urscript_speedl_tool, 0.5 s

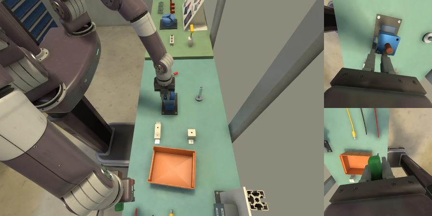R -142 508 25, 0 100 0, -100 0 -10, 24. L -21 643 472, -1 100 1, 100 1 -4, 20. Base. Camera 1602, -5 85 53, 100 6 0

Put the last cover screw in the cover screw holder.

speedl(in_tool([0.000, 0.000, 0.000, 0.00, 0.00, 0.00]), a=5) # right
rq_move(255) # right
speedl(in_tool([0.001, 0.000, 0.001, 0.00, 0.00, 0.00]), a=5) # left
rq_move(255) # left
set_base([0.000, 0.000, 0.000])
